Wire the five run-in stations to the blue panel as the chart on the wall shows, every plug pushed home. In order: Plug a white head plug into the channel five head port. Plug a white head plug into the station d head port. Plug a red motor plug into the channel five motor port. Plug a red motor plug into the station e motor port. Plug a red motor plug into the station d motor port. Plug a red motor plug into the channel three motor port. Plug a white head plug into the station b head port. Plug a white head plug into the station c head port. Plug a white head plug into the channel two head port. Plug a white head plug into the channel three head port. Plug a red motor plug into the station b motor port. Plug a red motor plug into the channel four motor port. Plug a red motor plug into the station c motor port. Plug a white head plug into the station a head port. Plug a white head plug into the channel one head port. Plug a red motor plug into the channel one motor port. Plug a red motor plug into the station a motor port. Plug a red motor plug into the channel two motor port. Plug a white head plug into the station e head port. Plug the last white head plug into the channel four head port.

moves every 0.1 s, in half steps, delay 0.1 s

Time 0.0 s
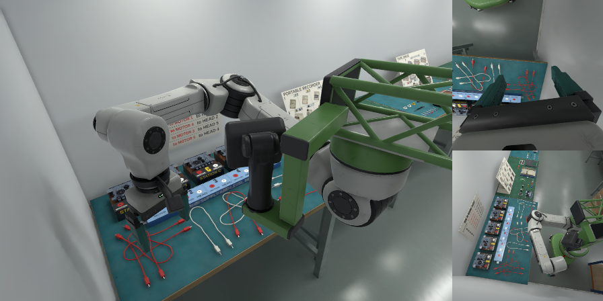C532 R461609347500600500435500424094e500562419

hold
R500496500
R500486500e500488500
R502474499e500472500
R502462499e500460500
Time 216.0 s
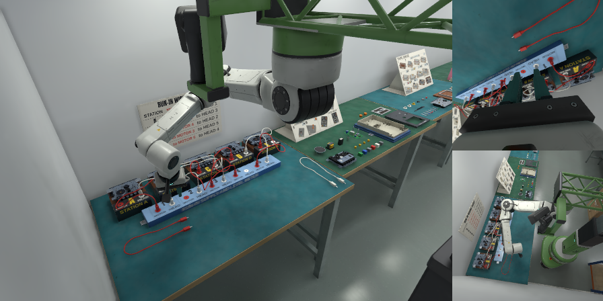C532 R445658434496596527401500484026e498573479

R529494510471562502500
R527498509484576502500
R524500508492586501500
R524500508496592501500e539536503
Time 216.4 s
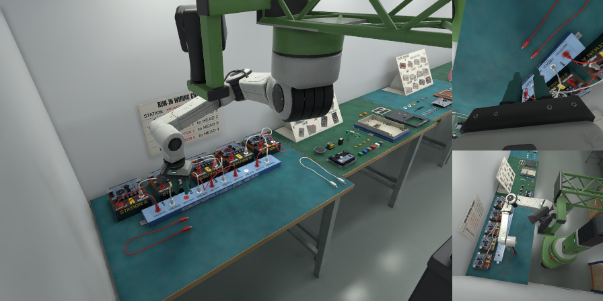C532 R451657435503600509405500533026e511579483

R524500506499592503500e540540500
R524500506499592503500e540538498
R522498507499592503500e542536497
R524500508499592503500e545536496
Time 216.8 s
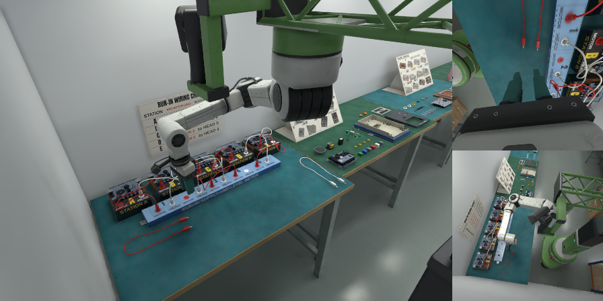C532 R456657437506600504448500585026e520587483

R524500508501592502500e547536494
R524500508501594502500e548538491
R522498507501594502500e547538489
R522500507501592502500e546540485
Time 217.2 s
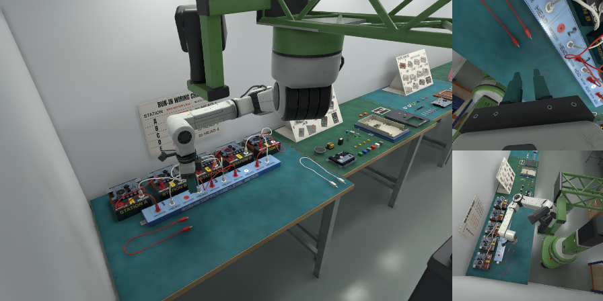C532 R461657439505600499514500599026e530595481

R524500506501592502500e547540483
R524500506501592502500e546542479
R524500506503592501500e544544475
R522500507503592501500e537524484
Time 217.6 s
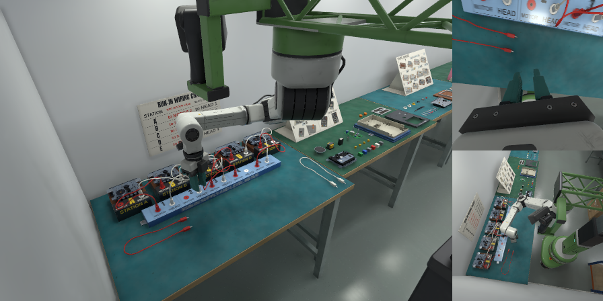C532 R466657440502600497573500568026e540604477

R522498507503592501500e533510492
R524498508503592501500e530502495
R524500506502592499500e530506493
R522500507502590499500e526502495
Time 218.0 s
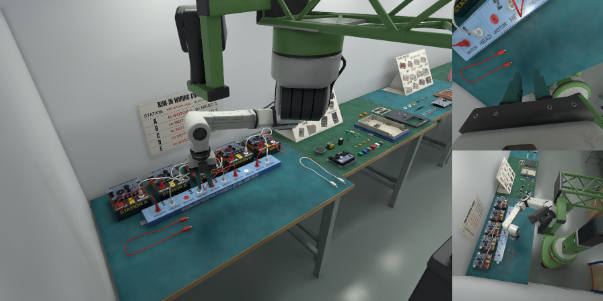C532 R471657442500600499600500506026e547606475

R519500506502582499500e520500497
R517500505502568499500
R512500504502544499500
R507500502500522500500
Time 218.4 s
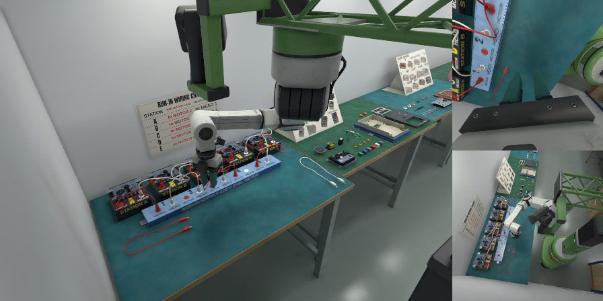C532 R475657443500600500588500453026e552608473

hold
hold
hold
B499502500
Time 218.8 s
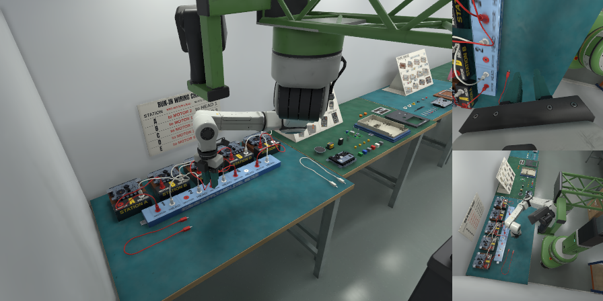C532 R475657443499600500585500448026e552608473

B495508500
R499498498 B489516500
B484524500
B481530500
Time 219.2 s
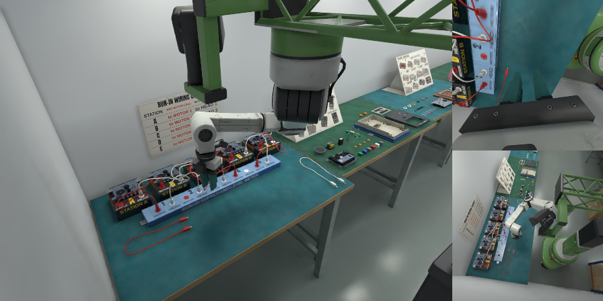C532 R473657437499600500585500448026e549608465

B478535500
B476538500
B475538500
B476537500
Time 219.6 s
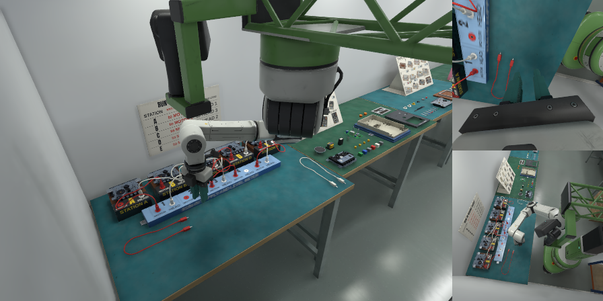C532 R465657420500600500585500448026e541608447

B478533500
B482528500
B487521500
B491513500
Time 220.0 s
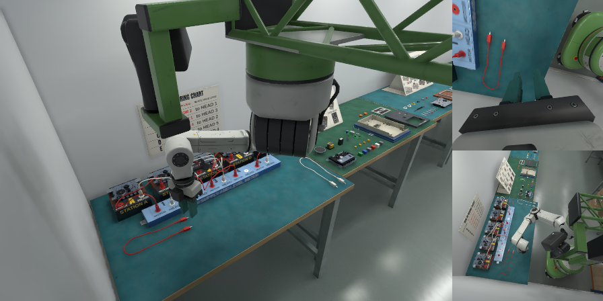C532 R458657405500600500585500448026e535608434

hold
hold
hold
hold
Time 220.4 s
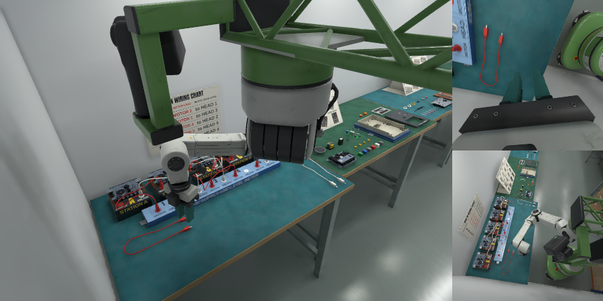C532 R457657403500600500585500448026e534608432

hold
hold
R501496502
R505490507
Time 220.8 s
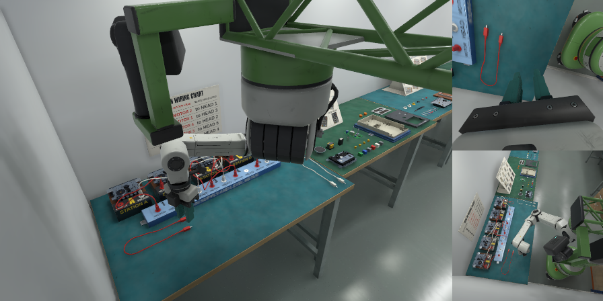C532 R457657403500600500585500448026e534608432

R511474519e511460524
R519458529e519442534
R523444540
R525440546502502499500e531440525
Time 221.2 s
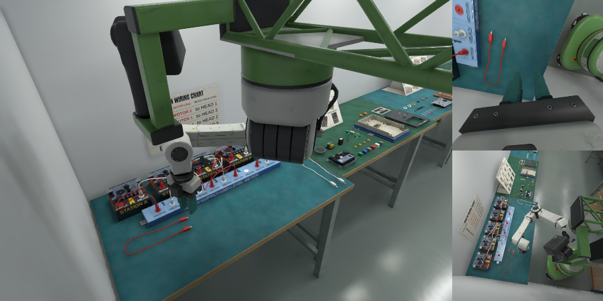C532 R461649409499600500585501448026e538599437

R518458544507506495500e510432528
R503490537512512491500e483454523
R482534528518520485500
R465570521527528480500
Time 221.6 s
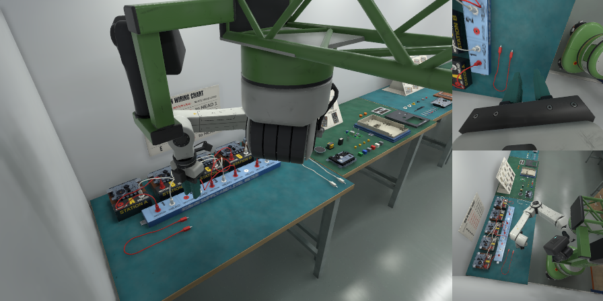C532 R462646417506599508580500441026e535590442

R454594515529532474500
R452602513530532472500
R452604513529532470500
R451604512527534469500
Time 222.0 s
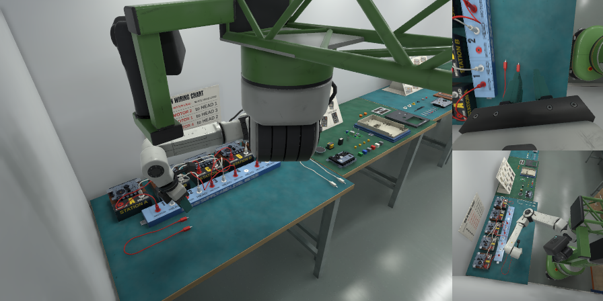C532 R452667421530592524564499423026e509598439

R453600511523532470500
R457590510519528472500
R469568507515520477500
R480546503510514486500
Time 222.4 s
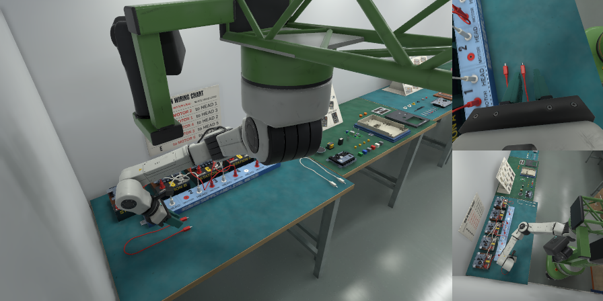C532 R443686423554579528547499412026e485606426

R490524502506508493500
R496510500
hold
hold
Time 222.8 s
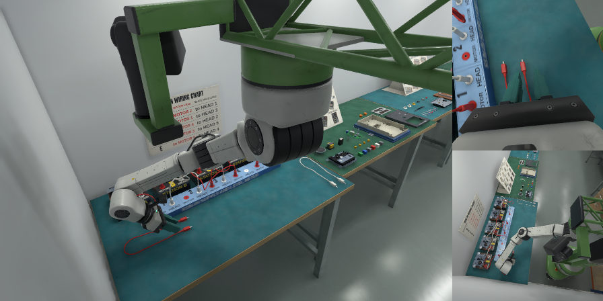C532 R441689423557577528544500410026e481607423

hold
R500500506
R500502513
R503506531500498500500
R505510549
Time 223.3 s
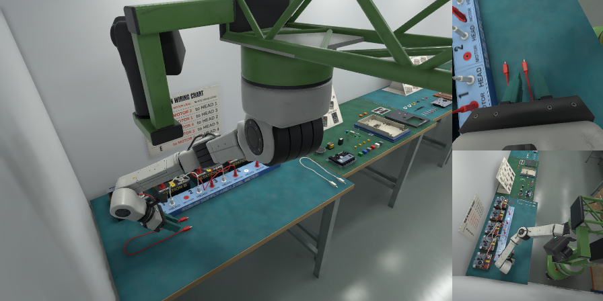C532 R442690426557577528544500410026e481607423

R507514566498498501500
R508518569498496501500
R505524556
R503526537501498502500
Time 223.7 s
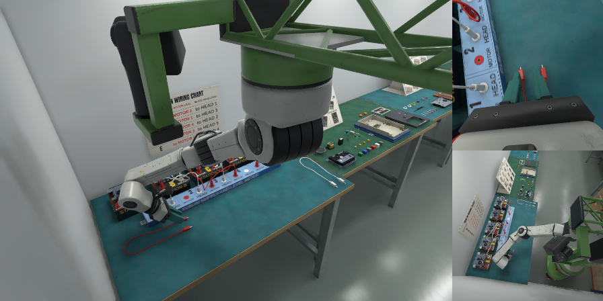C532 R443694440557577529546499411026e481606424

R502526518
R502522506
R500516500
hold
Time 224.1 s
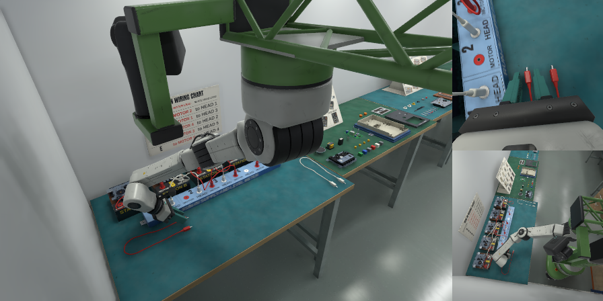C532 R443699442556578529546500411026e480607422

R500502500
hold
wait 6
R499498498
hold
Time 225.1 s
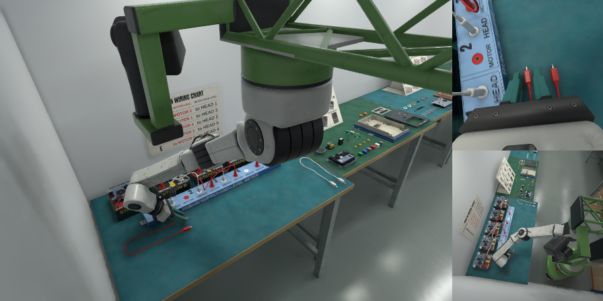C532 R443699442556578529546500411026e480608422

hold
R500500500
R500500500500500500474
hold
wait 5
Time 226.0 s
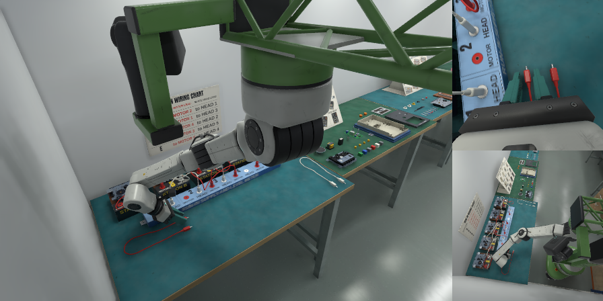C532 R443699442556578529546500411022e480608422

hold
hold
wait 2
R500496500
R500488500
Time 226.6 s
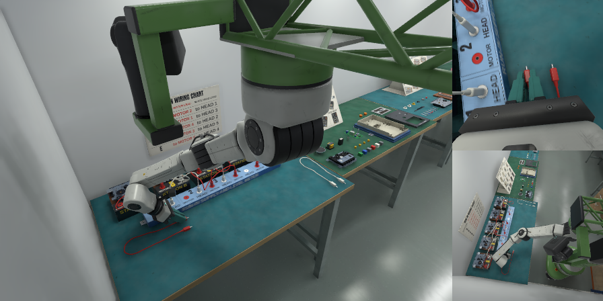C532 R443699442556578529546500411012e480607422

R500468500499500503500
R500446500495502508500
R496422501490504519500
R494400502485508529500
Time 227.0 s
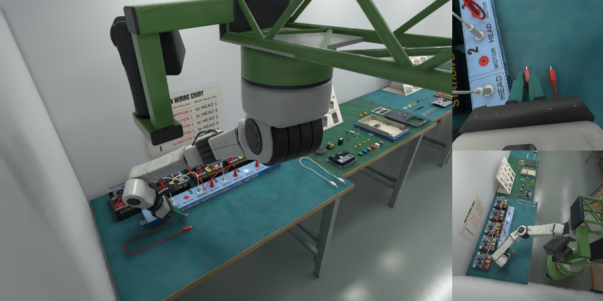C532 R443691442552581527546500411012e488603430

R494386500482510537500e601468555
R492380501480512544500
R480388503479512546500
R463404505479510546500
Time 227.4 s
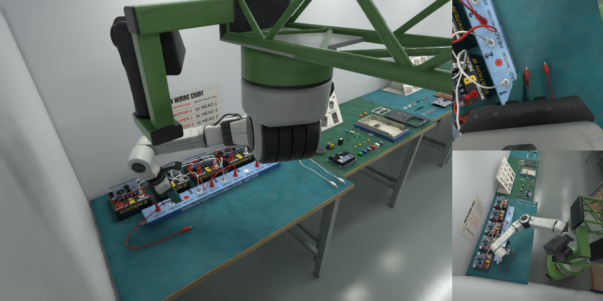C532 R441667442528595513539501408012e508597439

R437436508479510548500
R411464513482512549500
R390484515482512549500
R380496514484510550500
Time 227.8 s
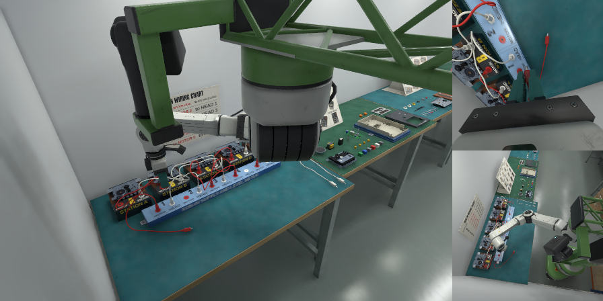C532 R426654444494600498531500405012e511599439

R378504515487510552500
R380510516487512552500
R392528514487512552500
R407552513490510553500
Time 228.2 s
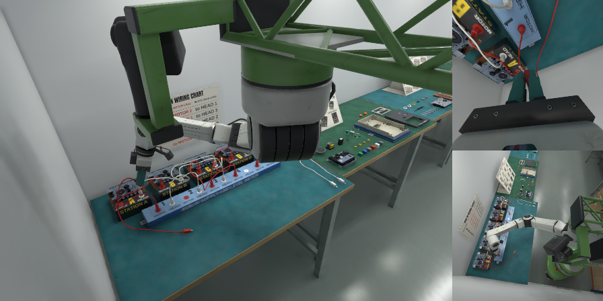C532 R401655448459590489524499403012e505607432

R424574509491510550500
R441586507492510543500
R462582506497510531500
R476570505499506520500
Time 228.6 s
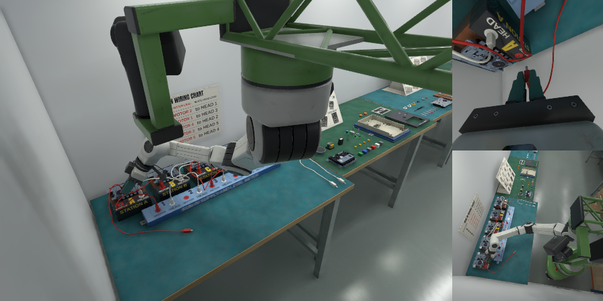C532 R386671450431571487518499402012e500620421

R481550505
R479532508
R478514510500502500500
R478504510
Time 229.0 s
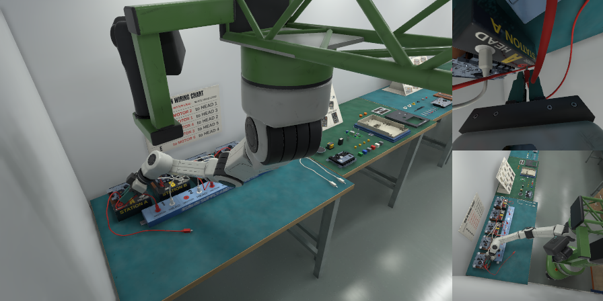C532 R382680452427567488517500401012e493620418

R486500507
R492500503
R498500501
hold
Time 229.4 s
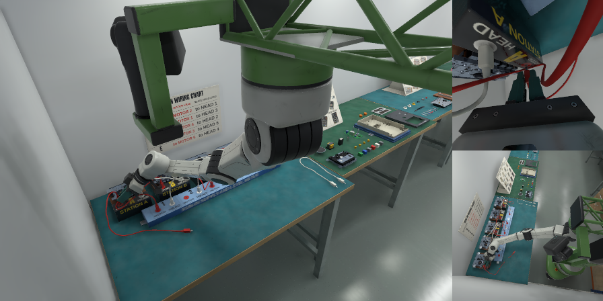C532 R379680453426567488516500401012e490619418

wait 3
R499502498
R497504499
R497510499
R497516499
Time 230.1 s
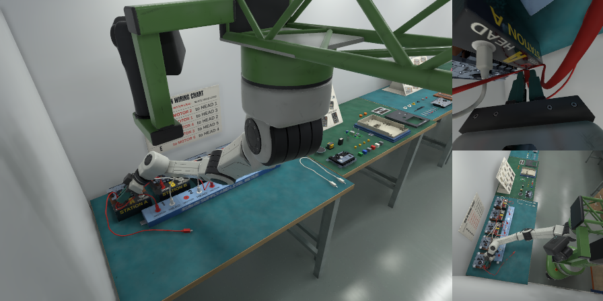C532 R379681453427567488516500401012e489619417

R497524499501500497500
R497526499500500496500
R497522499
hold
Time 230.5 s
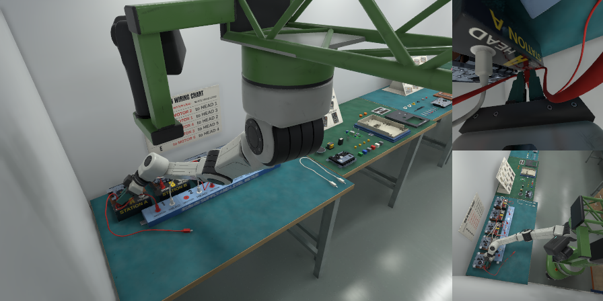C532 R378682453427567487516499401012e486618417

R501516497
R504510499502500499500
hold
hold
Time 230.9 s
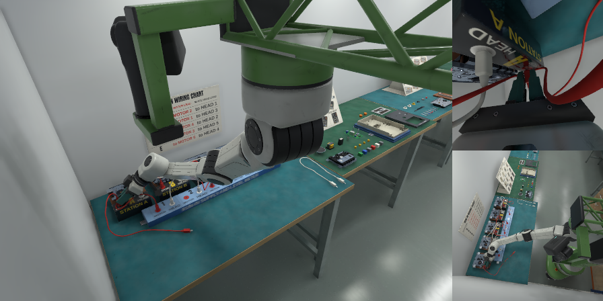C532 R378682453426566488516500401012e487619417

R499518498500500496500
R497526497502500493500
R495528498502502489500
R497526497503502486500
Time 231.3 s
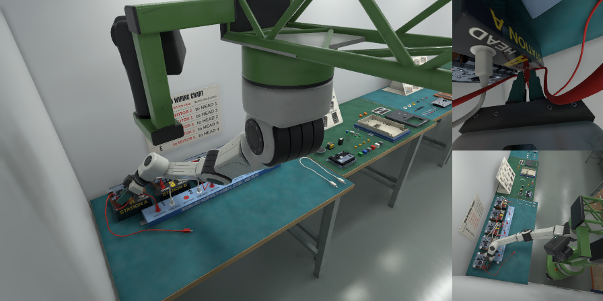C532 R378683453427567488517500401012e485617417

R499522496502500493500
R499522498501500504500
R499522498499500509500
R499522498499502509500
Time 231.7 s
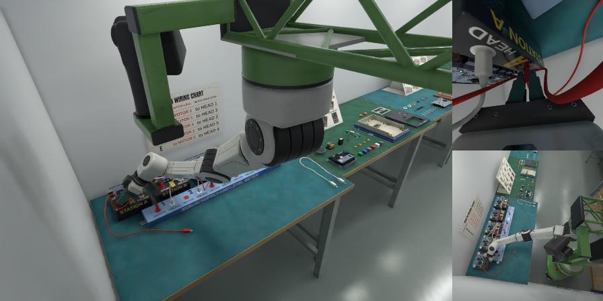C532 R378683453427567487517500401012e486618416

R499520496501502502500
R499518498504502492500
R501512497
R504504499
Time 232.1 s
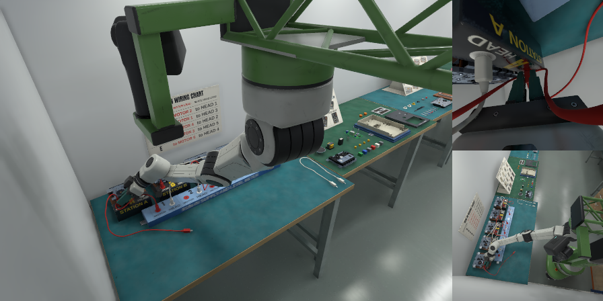C532 R378683453426566488517500401012e486619416

R504502499
hold
R504502499499500498500
hold
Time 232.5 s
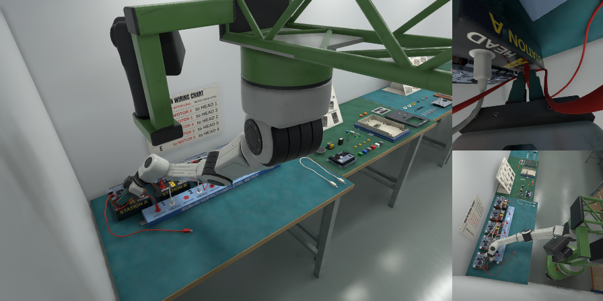C532 R378683453426566488516501401012e487619416

R504504499
R499514498499500496500
R497524497500500494500
R495526498502500489500
R497526497503500486500
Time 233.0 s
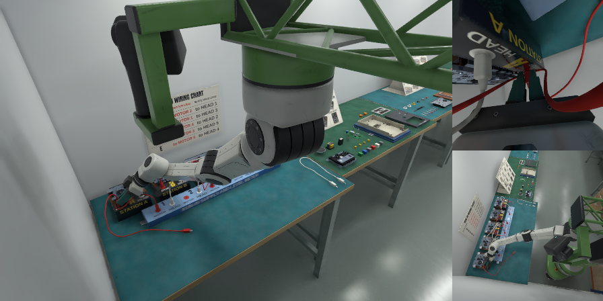C532 R378683453427568488517500401012e485617417

R497526499502502493500
R499526498501502502500
R499526498500502506500
R499526498500502506500
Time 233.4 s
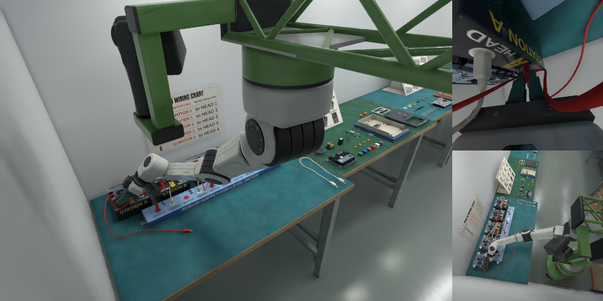C532 R378683453426566487517500401012e485618416

R499526498500500500500
R499524498501502491500
R502514499503502490500
R506504500
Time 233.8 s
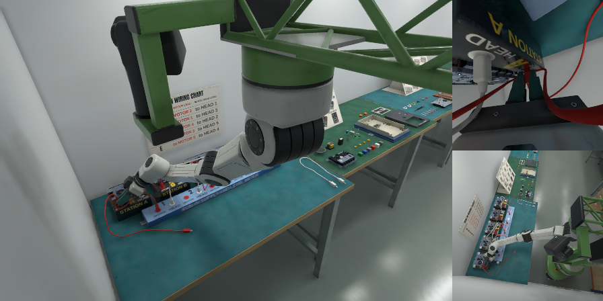C532 R378683453426566488516500401012e486618416

R506502500
hold
R506502498499500498500
hold
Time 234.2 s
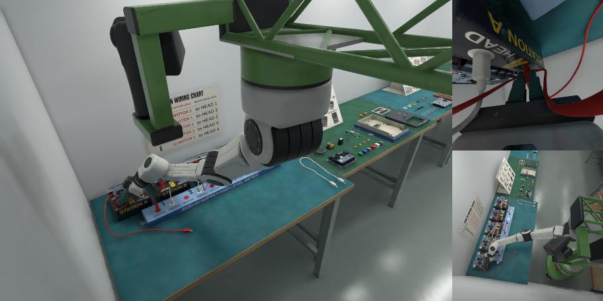C532 R378683453426566488516501401012e487619416

R506502500
hold
R506504500
R509506501
R511506500
R513506501
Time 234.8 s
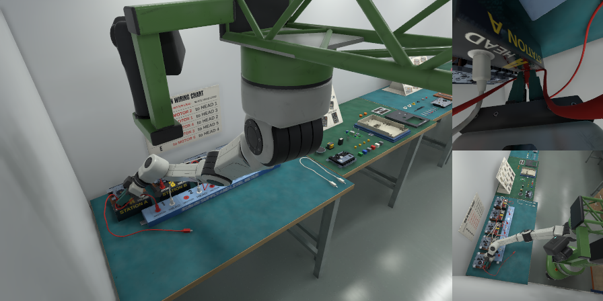C532 R378683453426566488516501401012e487619416

R513506501
R513506501
hold
R511508500
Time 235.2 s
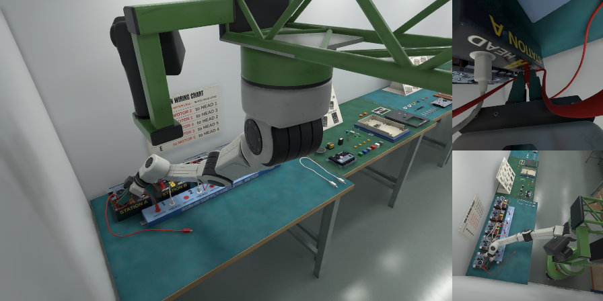C532 R378683453425566488516501401012e488619416

R509510501
R506512500
R504518500500500494500
R504520499
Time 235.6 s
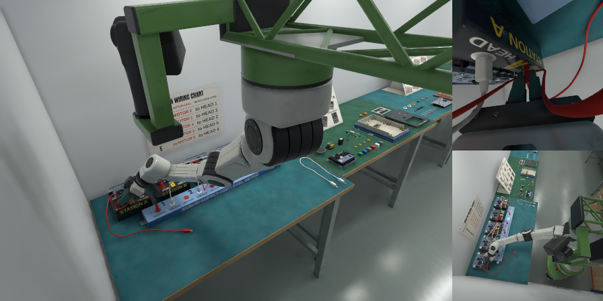C532 R378684453426566488516500401012e487619416

R504520500501500491500
hold
R504520499500502496500
R504520499501502502500
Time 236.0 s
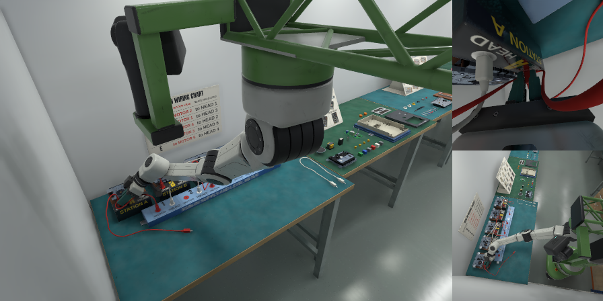C532 R378684453427567487517500401012e486618416

hold
R504518499502500493500
R504512499502500493500
R504506499
